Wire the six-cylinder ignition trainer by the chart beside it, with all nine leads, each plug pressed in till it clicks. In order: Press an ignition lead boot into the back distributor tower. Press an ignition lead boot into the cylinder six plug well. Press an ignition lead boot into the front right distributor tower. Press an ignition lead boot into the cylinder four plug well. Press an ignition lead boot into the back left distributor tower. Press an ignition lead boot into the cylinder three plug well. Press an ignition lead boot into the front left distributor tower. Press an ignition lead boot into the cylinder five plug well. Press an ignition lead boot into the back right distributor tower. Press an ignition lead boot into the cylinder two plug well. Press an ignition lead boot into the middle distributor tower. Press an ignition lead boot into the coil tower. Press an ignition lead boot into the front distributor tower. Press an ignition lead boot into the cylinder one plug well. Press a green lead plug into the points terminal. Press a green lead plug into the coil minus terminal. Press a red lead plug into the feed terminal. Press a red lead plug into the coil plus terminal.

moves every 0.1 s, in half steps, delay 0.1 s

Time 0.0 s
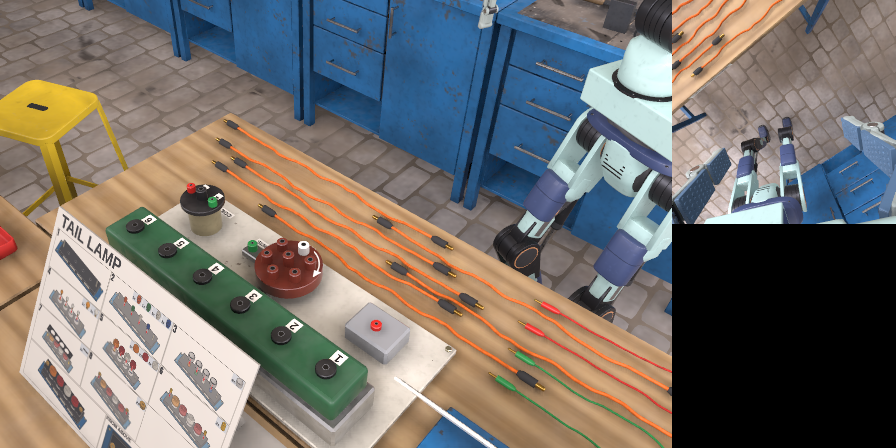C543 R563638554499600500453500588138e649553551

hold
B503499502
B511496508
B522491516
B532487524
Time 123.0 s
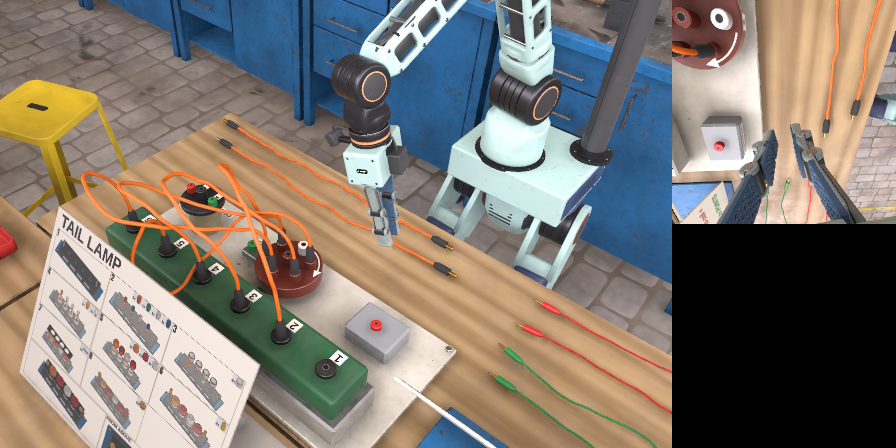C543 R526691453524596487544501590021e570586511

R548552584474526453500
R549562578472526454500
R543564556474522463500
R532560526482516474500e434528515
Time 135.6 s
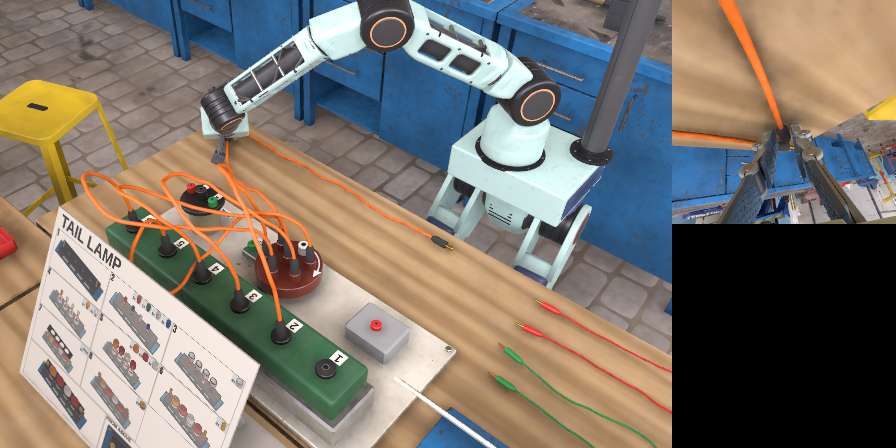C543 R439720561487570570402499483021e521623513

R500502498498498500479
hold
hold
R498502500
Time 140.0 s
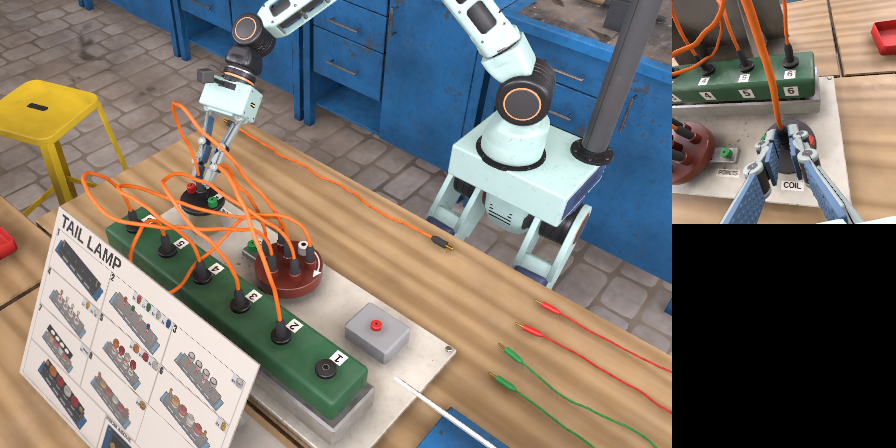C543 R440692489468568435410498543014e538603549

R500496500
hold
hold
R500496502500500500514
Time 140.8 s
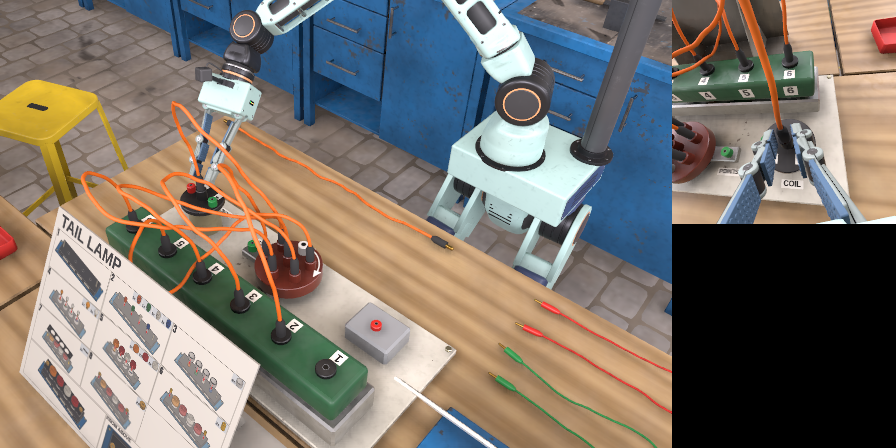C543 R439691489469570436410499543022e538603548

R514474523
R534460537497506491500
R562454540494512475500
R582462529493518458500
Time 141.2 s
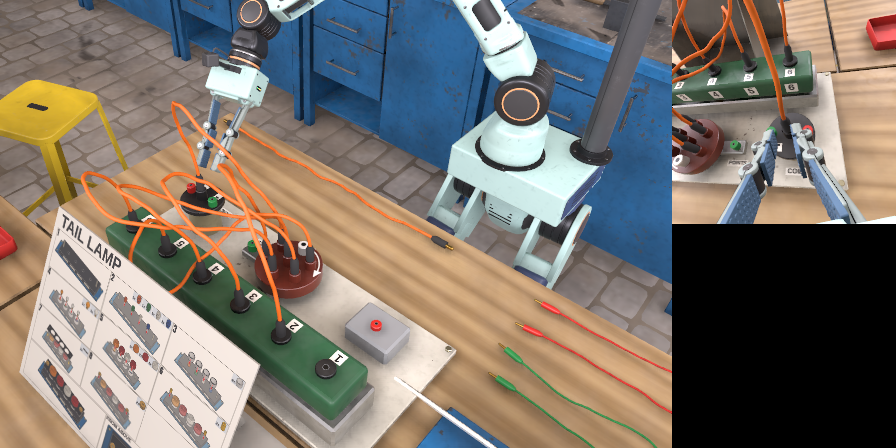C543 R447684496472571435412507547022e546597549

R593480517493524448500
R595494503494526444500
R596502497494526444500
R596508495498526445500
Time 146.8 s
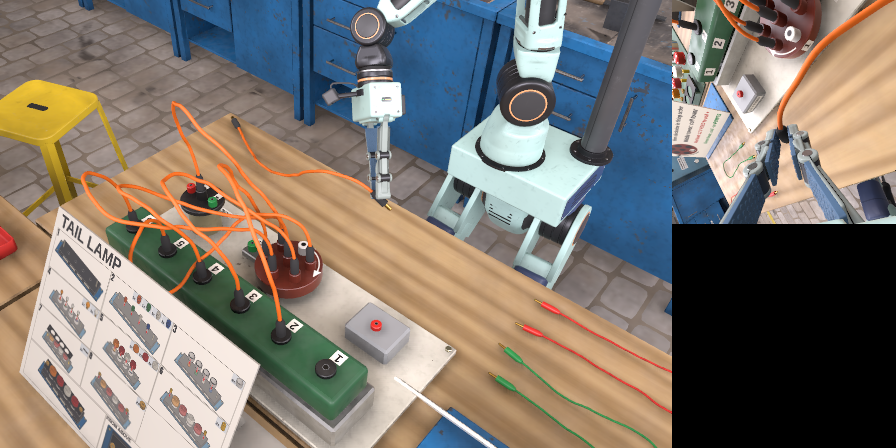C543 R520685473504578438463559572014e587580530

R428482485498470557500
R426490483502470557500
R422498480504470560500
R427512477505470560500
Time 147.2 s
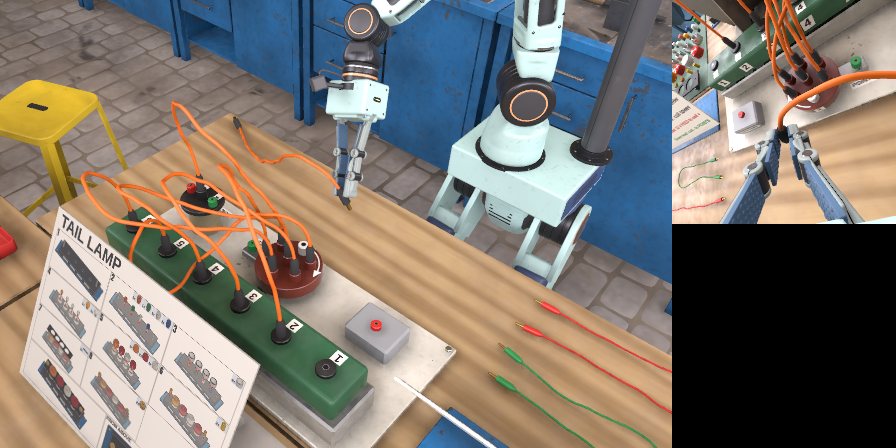C543 R502682469484575436423531556014e584580530

R434526472507472560500
R446540470508478548500
R466548472506490525500
R482542476502496511500
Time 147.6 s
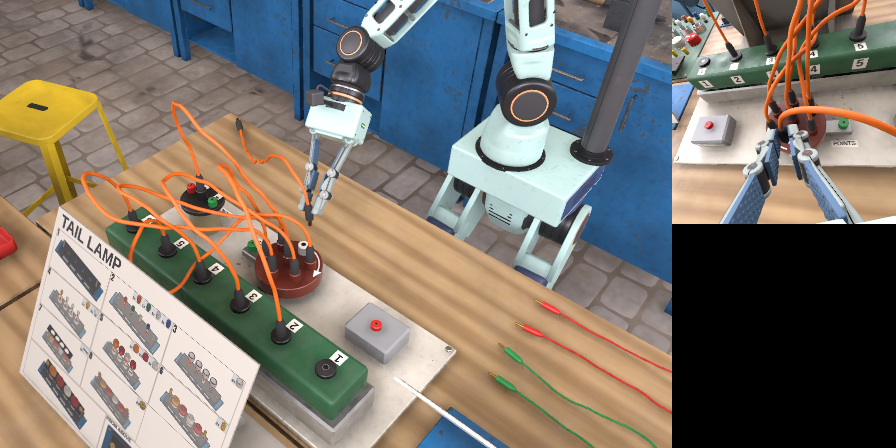C543 R491688464471571436410502544014e577582530

hold
R500504498
R502500500
hold
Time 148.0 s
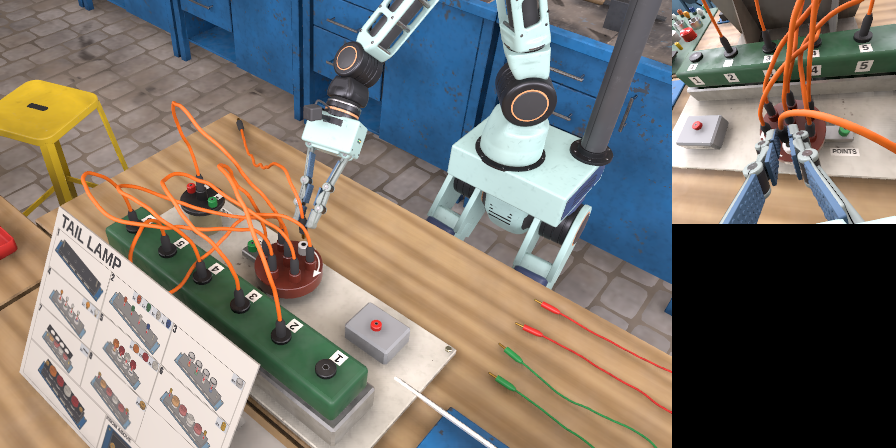C543 R490692461469570436410500543014e571583530

hold
R502510498502500502500
R500520500501500504500e486504508
R500520500501500504500
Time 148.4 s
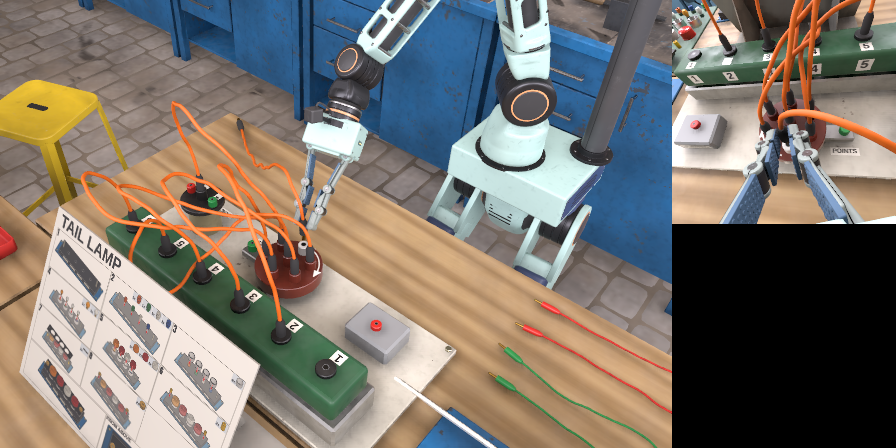C543 R490694461468570436410498543014e569584530

R500512502
R504506501
R502504500
R500502498
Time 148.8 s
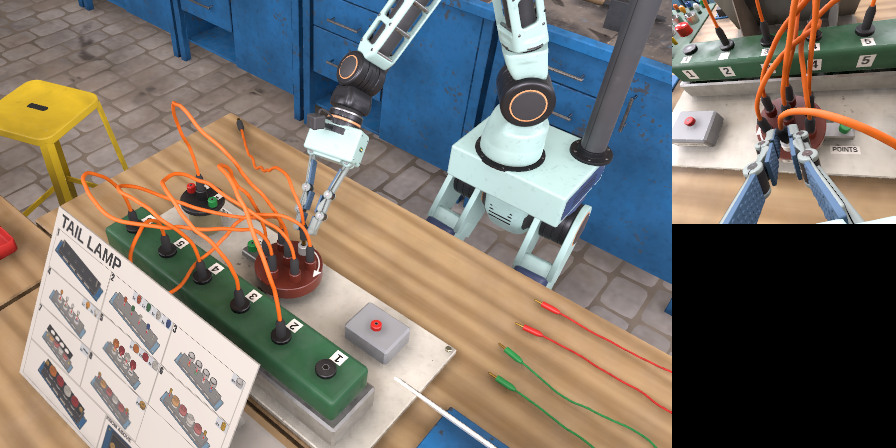C543 R490696461467570436410497543014e568584531

R499502496
R498502498
R498504502
R498506502
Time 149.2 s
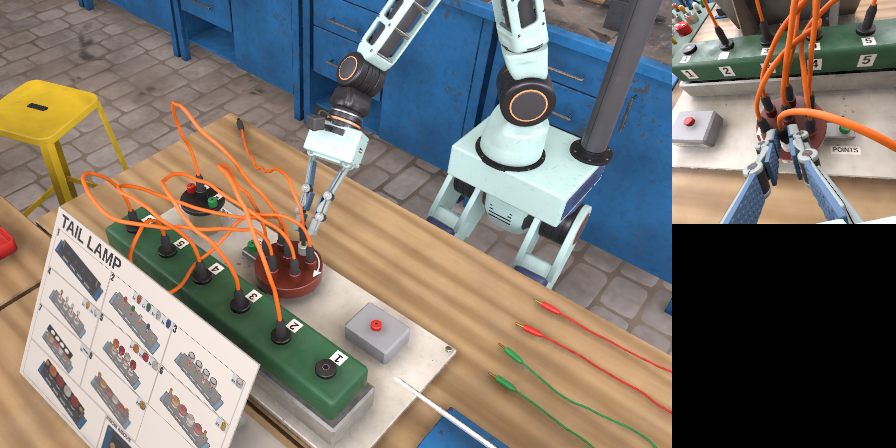C543 R490696461467570437410497543014e568584531

R500508500
R500508500
hold
R500504500500500500500
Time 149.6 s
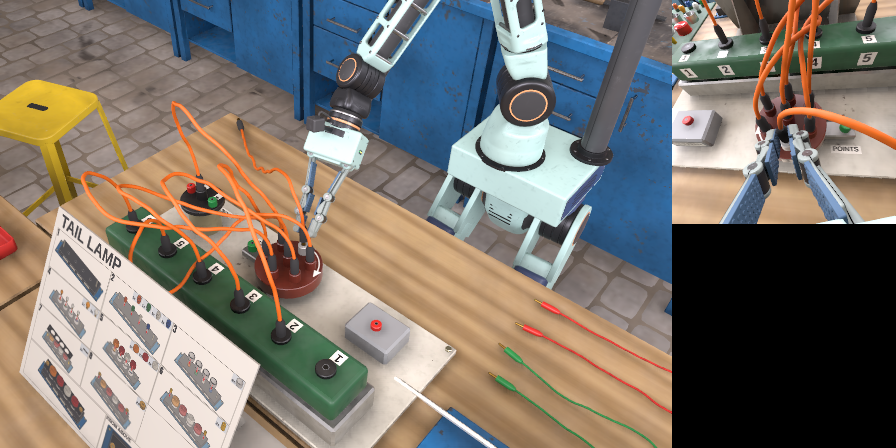C543 R490697461467570436410497543014e567584531

hold
hold
R500512500
R500522500
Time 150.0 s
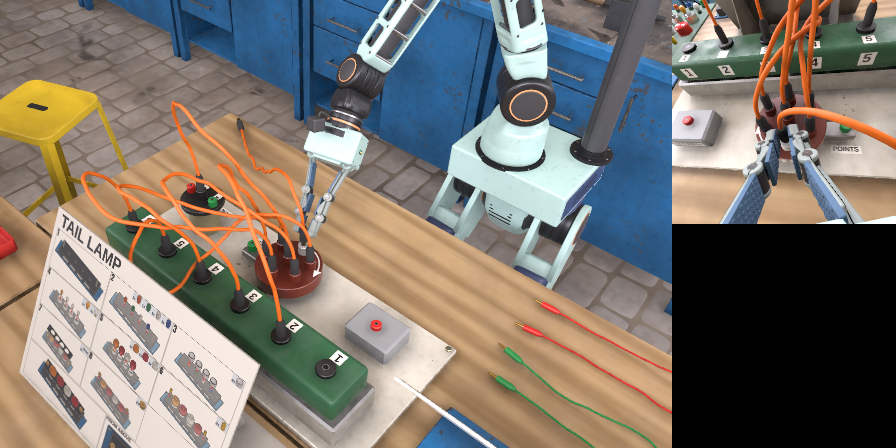C543 R490698461467570436410497543014e566585531

R500526500
R500528500
R500526500
hold
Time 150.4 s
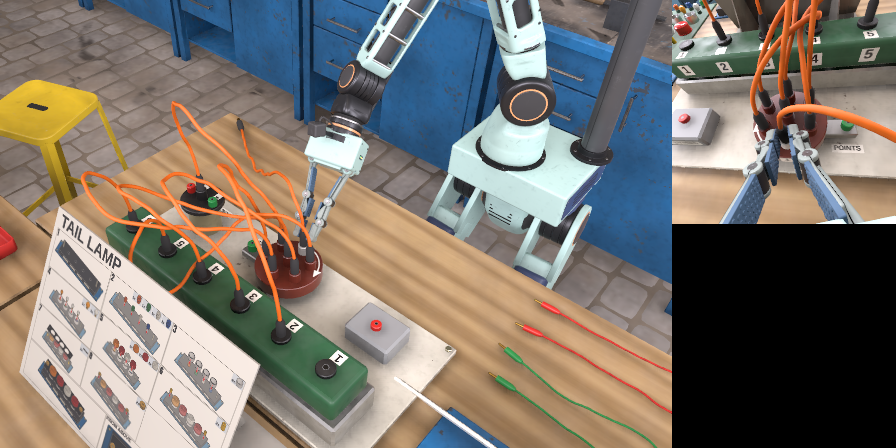C543 R490700461467568435410497543014e564586531

hold
R500508500
R500498500
hold
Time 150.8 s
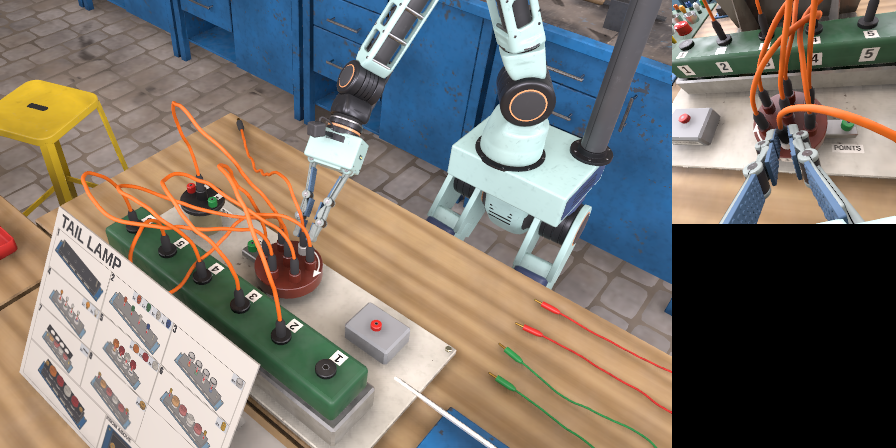C543 R490700461467569436410497543014e564586531

R500496500
hold
hold
R500498502500500500514
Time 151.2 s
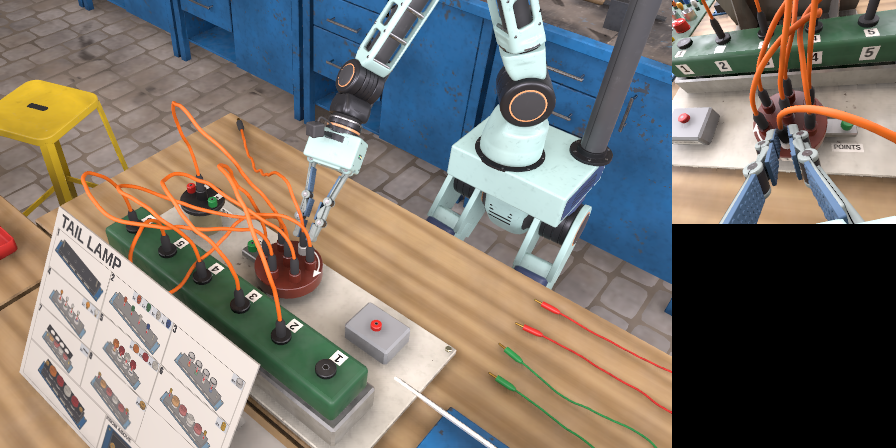C543 R490700461468570436410497543014e565585531

R500498502500500500507
hold
R502500500
R504498503
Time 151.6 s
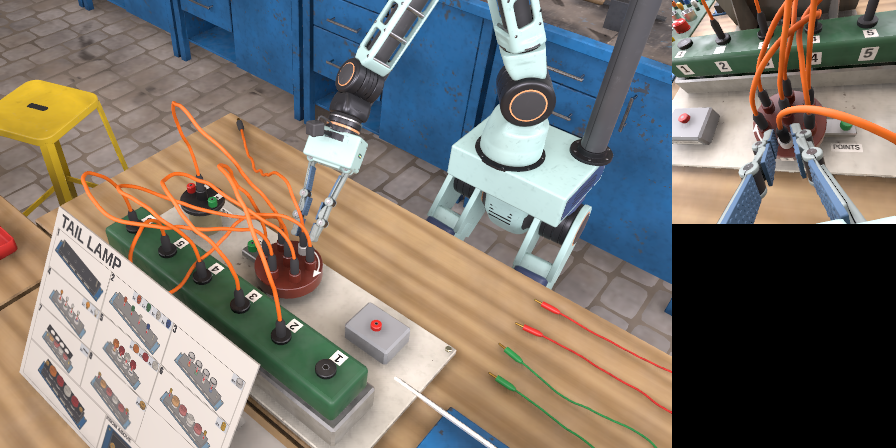C543 R490700461468570436410497543021e565585531

R509482516
R512464533
R507454552509494496500
R499454565520488491500
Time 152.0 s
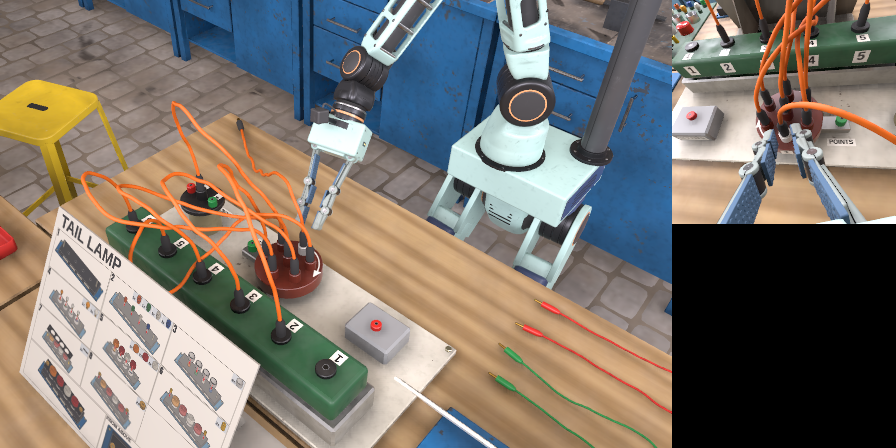C543 R492694466468570437410497543021e571583531

R487458575526484489500
R475462585535482486500
R461470595542480483500
R452480599546478484500
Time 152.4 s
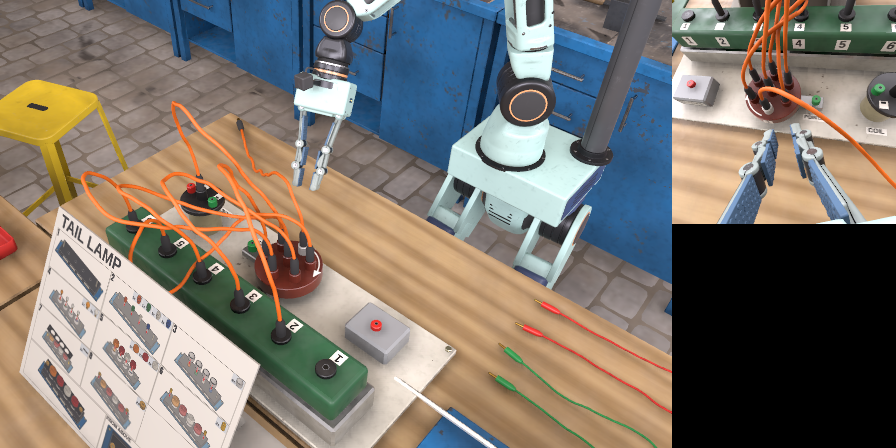C543 R487684486484587454404497528021e574582532

R447492600547478488500
R447502600548478490500
R450510597548478492500
R451516593548478494500
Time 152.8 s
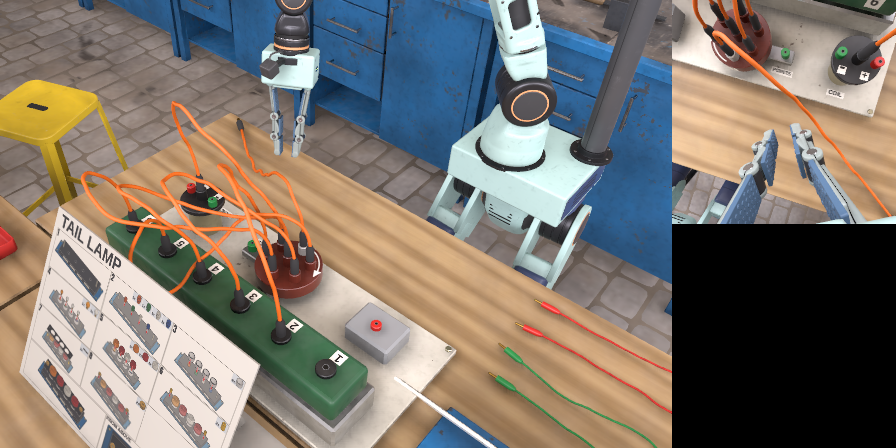C543 R476684507496599485401498511021e560587531

R451522591547478496500
R451528591549478499500
R453532591549476501500
R453534589548476503500
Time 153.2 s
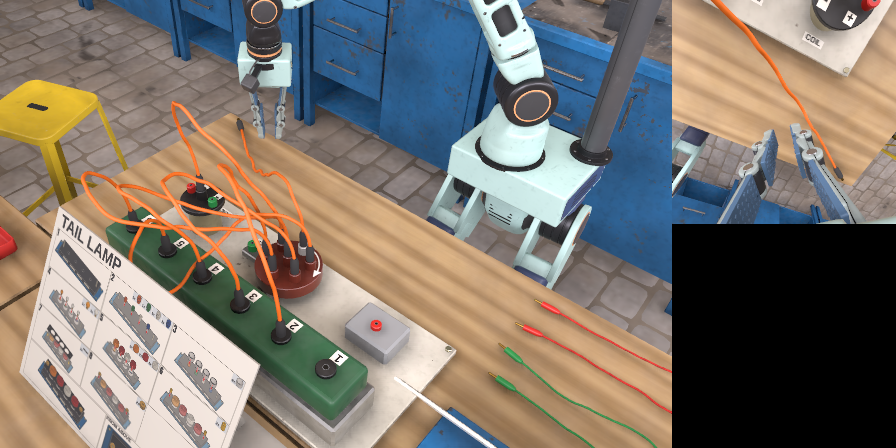C543 R467688524498599515400499497021e552592528

R455538590548476505500
R456542586547478509500
R458548584547478510500
R461556580547476512500
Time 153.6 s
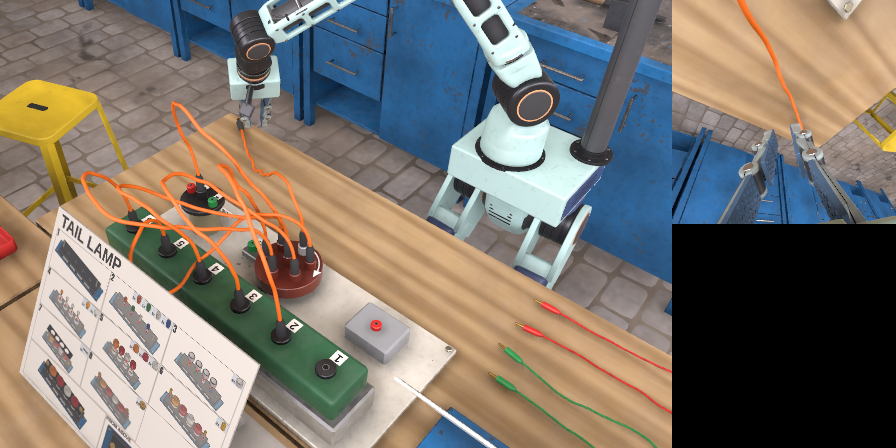C543 R458696544490588547402499481021e544597523

R468560567541478511500
R479560547529484509500
R487548526517490505500
R496524509
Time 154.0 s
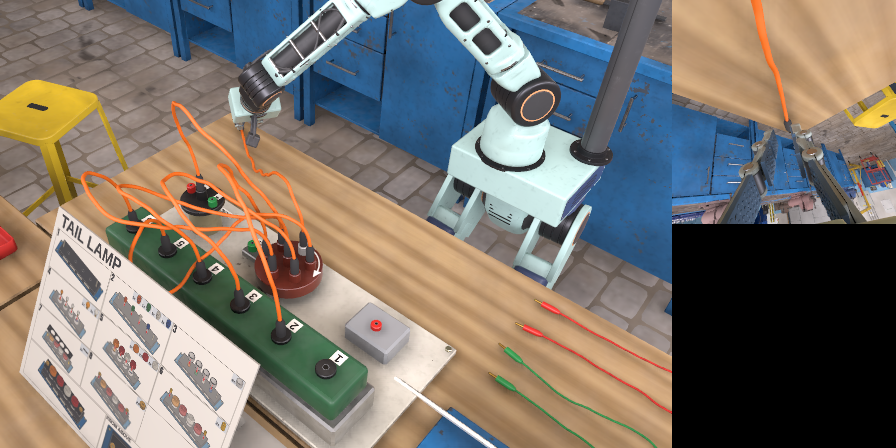C543 R451709557477572566405499468021e536605515

hold
hold
hold
R487508528502502500500
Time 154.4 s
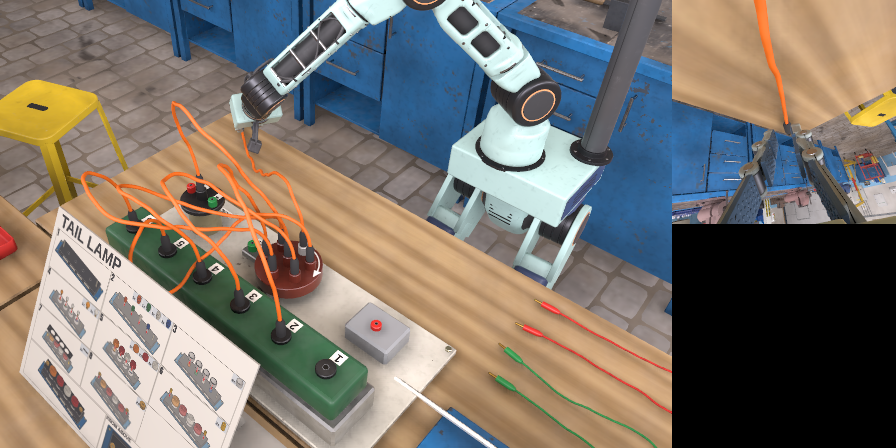C543 R451710557476571566406499467021e536605515

R478514555502504500500
R474520566500506500500
R477524559500506502500
R484530542500504502500
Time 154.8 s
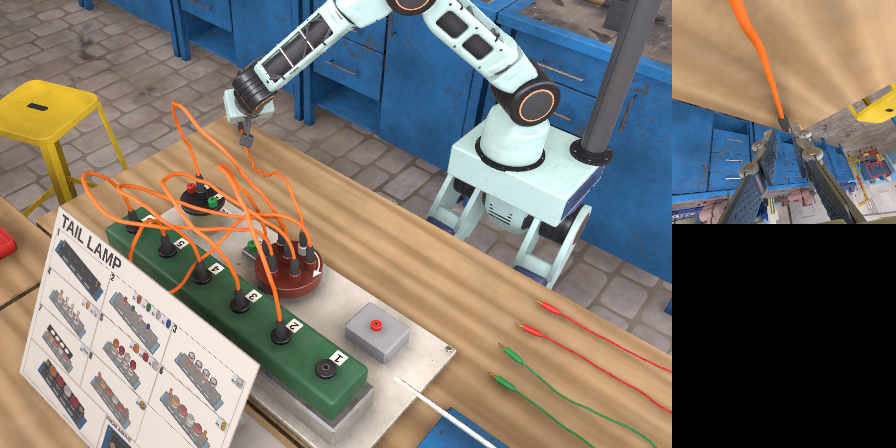C543 R447713568479571568404499470021e531609518

R490532523500502500500
R496526509
R500518502
hold
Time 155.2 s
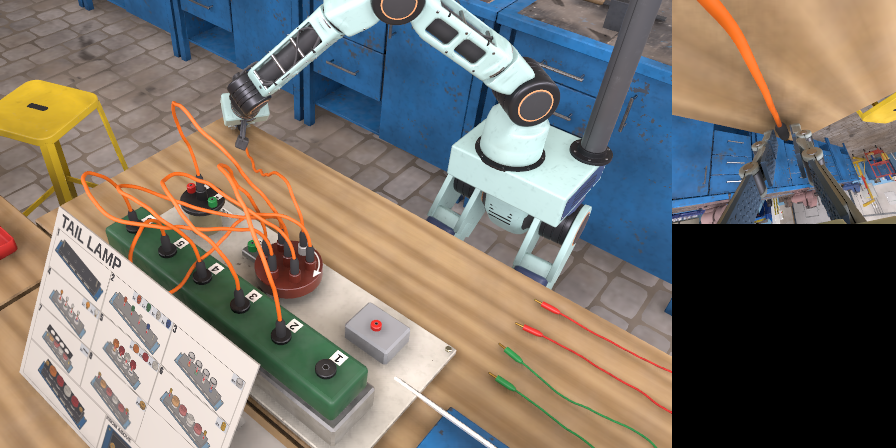C543 R445720573480570568404499472021e526614520

R500502498
hold
hold
R500502500498500500490
R500502500498500500490
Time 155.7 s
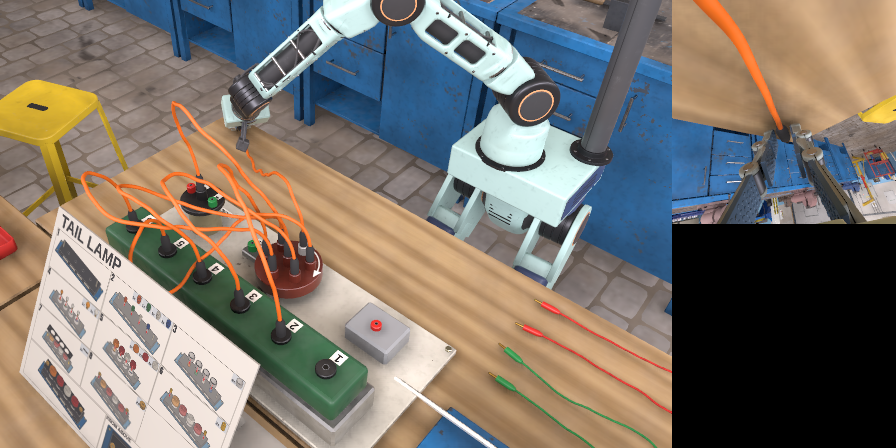C543 R445720573479570568404499472021e526614519

R500502500500500500490
R498500500500500500485
hold
hold
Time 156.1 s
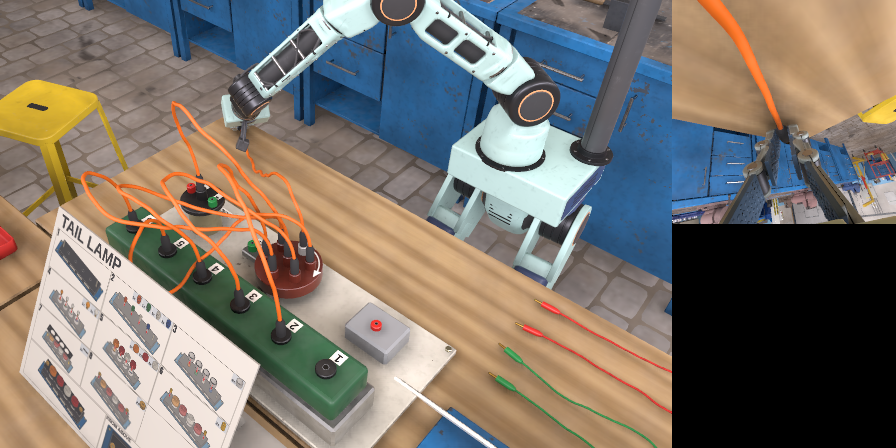C543 R445720573480571568404499472014e526614520

R503480496498502500500
R504442491496504499500
R514418470488510498500
R529418438481516494500
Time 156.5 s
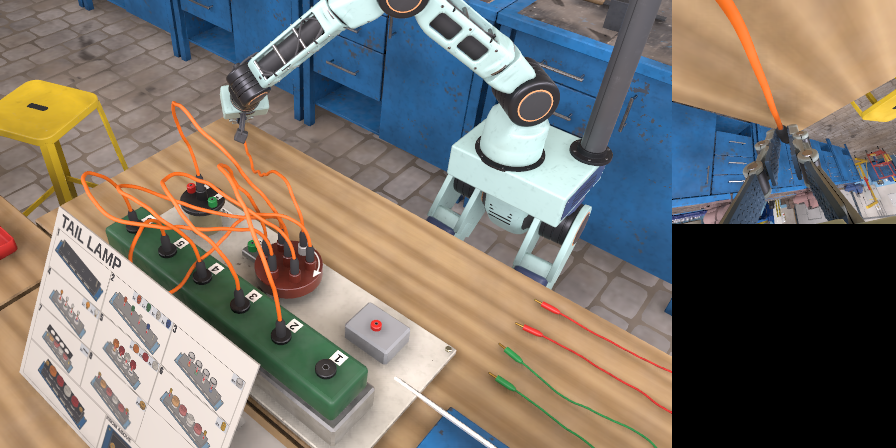C543 R446710569482574565403498475014e531608522

R543432410475520493500
R550448389472524495500
R554462382472524495500
R551472383472522495500
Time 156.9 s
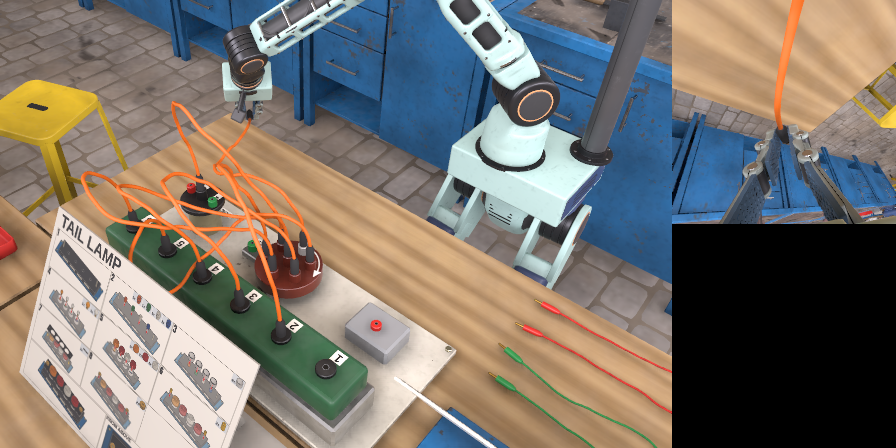C543 R457697548493585552400498491014e540600521

R553476386472522497500
R553478386472522497500
R553478386472522499500
R553480386471522501500
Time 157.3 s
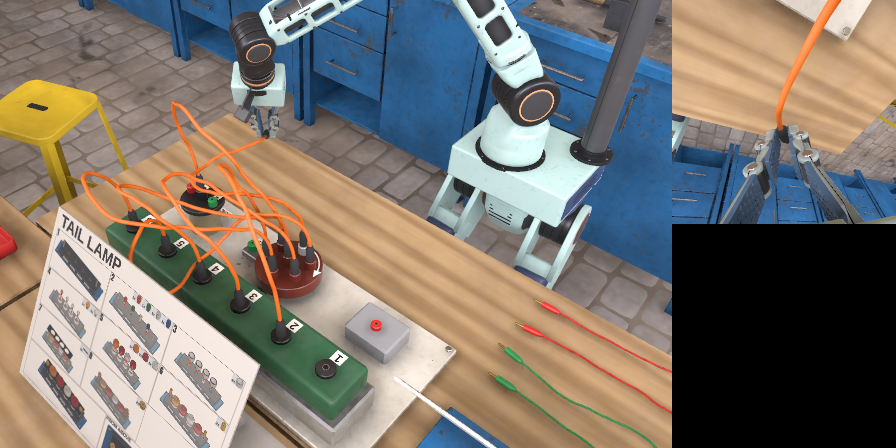C543 R468692523501594534400498506014e547595520

R557480384471522501500
R558478380471524503500
R556478378471524505500
R556480382473522505500
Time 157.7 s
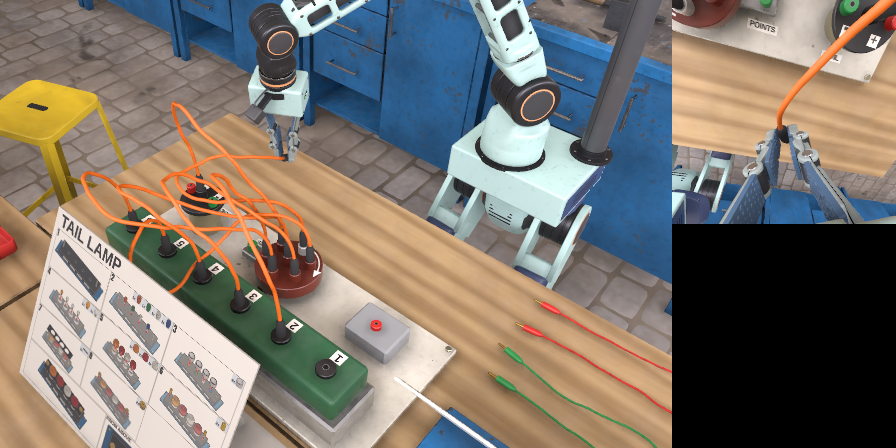C543 R479688501502599516402498521014e554591519

R555480384473522505500
R555480386474522508500
R557480386474522510500
R557480386474520510500
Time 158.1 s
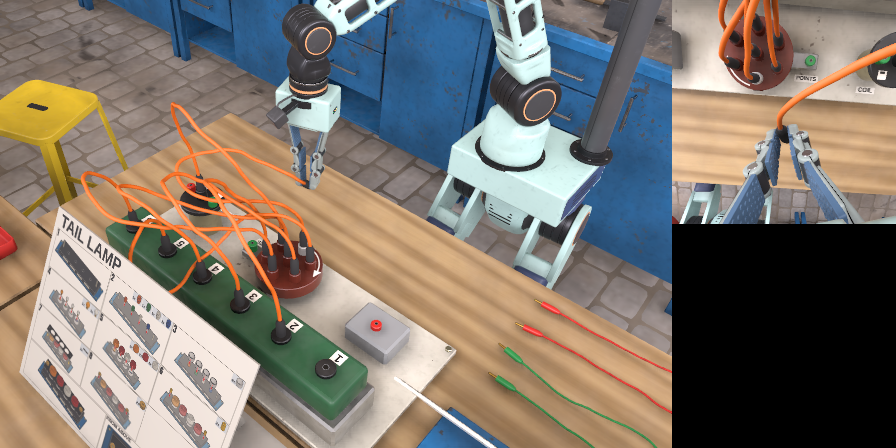C543 R493683473496600494408499539014e567585519

R555478384474520511500
R556478378473522513500
R560480379475522514500
R558480382477520514500
